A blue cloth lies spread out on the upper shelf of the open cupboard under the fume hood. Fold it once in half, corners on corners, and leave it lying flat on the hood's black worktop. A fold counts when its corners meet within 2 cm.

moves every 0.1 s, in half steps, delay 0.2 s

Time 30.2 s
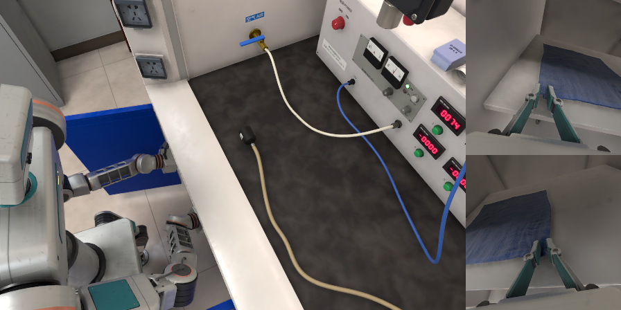C558 R481833389572554544549504413006e451744298 L444833457583542536541496409006e322778392

R489502504 L498502487
R487504504 L496502489
R490504500 L496502491e501498486
R490502498 L493502493e501498484
R492496490 L492496490
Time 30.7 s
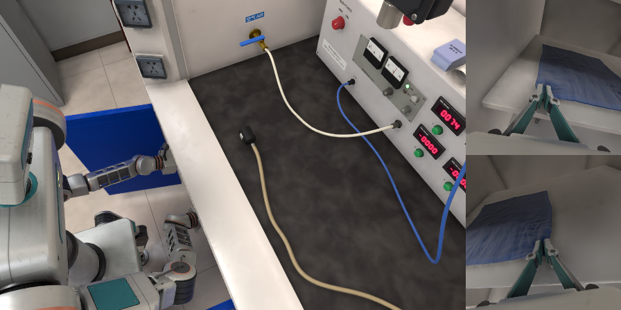C558 R480833389573554543549503413007e451743299 L444833455583542536541496409003e321777390

R491486484 L490486486
R490472476 L490472478
R489460472 L490460474e487488461
R492464476 L490464476e485490469
hold
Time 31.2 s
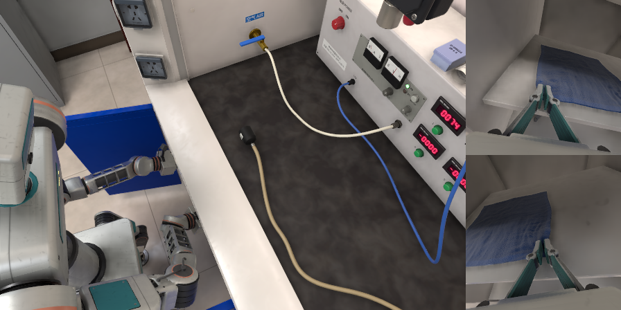C558 R478829386572554543549503413006e454742295 L442830452583542536541496409003e320776384

hold
hold
hold
R498500500
hold
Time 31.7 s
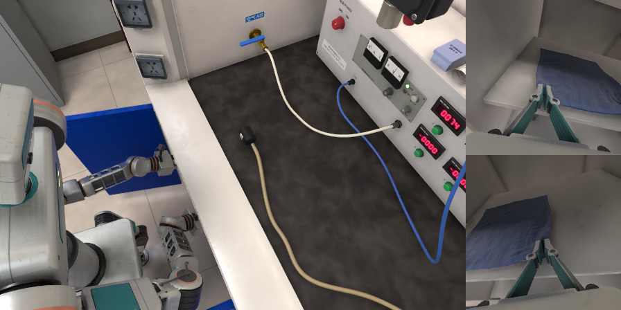C558 R477827384572554543549503413006e455741293 L441827450583542536541496409003e319775382

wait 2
R494492491497498504500 L501496494498506502500
R487484479495496507500 L500488488495512503500
R474468463488492512500 L500474476489520504500
R462460449485490516500 L500464465485528505500
R448456438483490515500e543454451 L500456455481534507500
R440456428483494515495 L497454447481540507500
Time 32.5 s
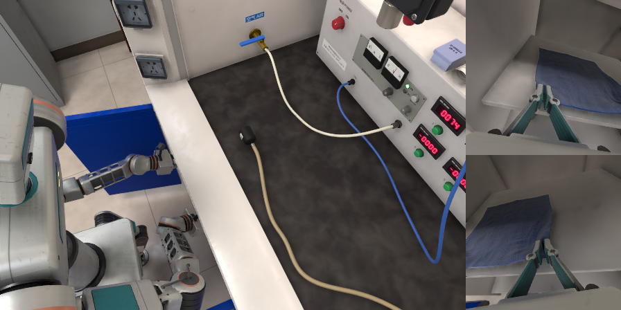C558 R474823380568560543552502415006e460737288 L441824447585545527534493406003e315775387

R435456423484498511500 L493452440479544504500
R435454421484502509500 L487450435482546501500
R438446424484504507500 L482448432482546497500
R444438425486506508500e511492459 L476446429485546493500
R454428427487510506500e509492463 L473442426486546487500
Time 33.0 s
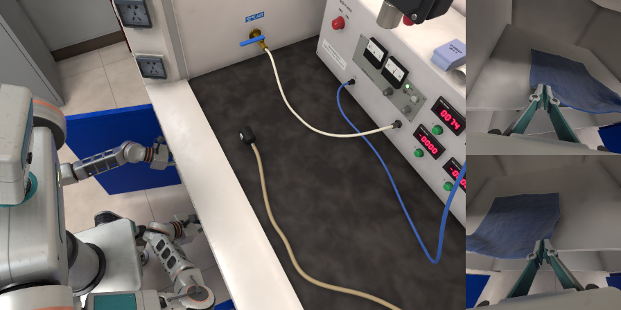C558 R463814366562569538554498416004e465732278 L440815437587549500510482402003e305773407

R464420429489514506500e508494465 L467440423488546486500
R474418428491520504500e502502466 L464434420491544482500
R480418431493526505500e499508469 L458432417493542481500
R484426432493530507500 L454428417498542479500
R487432439492532509500 L452428416498540479500
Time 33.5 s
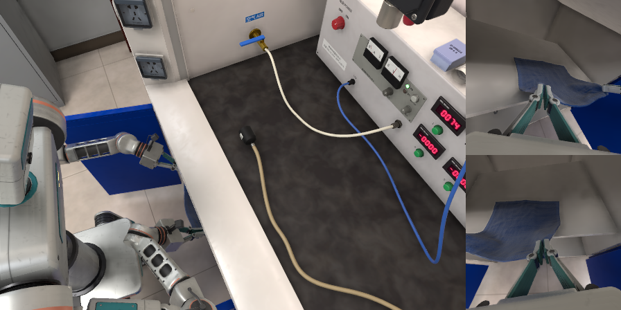C558 R454799352561575528548494412004e467731270 L434803422586541470479475405003e295765424

R490442443494530513500 L451430420500538478500
R493450450493528515500 L451434422500534478500
R495460459495524515500 L459444436502528480500
R497468471496518513500 L466456451501522484500
R499482484496512509500 L481474472
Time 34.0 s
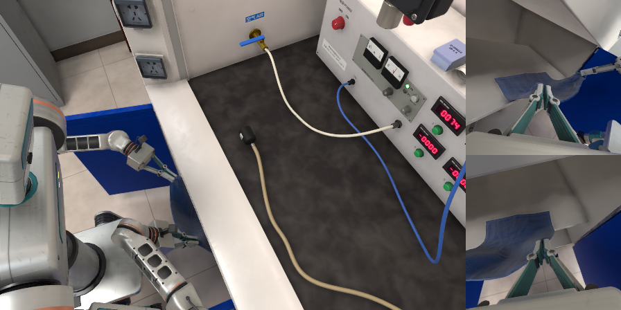C558 R452786340558580513530494405004e467731266 L424789406581529449453480414003e288758429

L490486486
hold
L500500498500502500500
hold
L500500500500502500500
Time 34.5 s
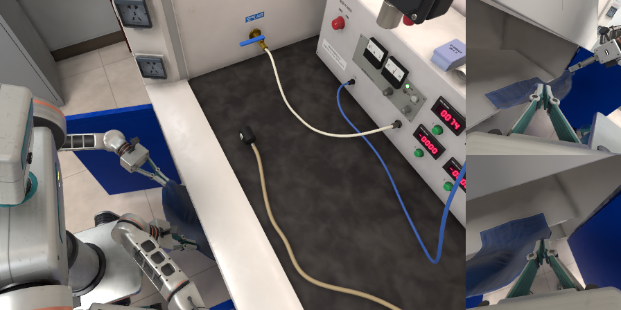C558 R451783337554583508525493403004e469728266 L421785401578525443445483418003e287756430

L500500500
hold
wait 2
R502494500500502498500e504484503 L502494500500500498500
R504478501e508444510 L504478501e501484516
R506456501501502496500e506398511 L506458503501500496500e500464533
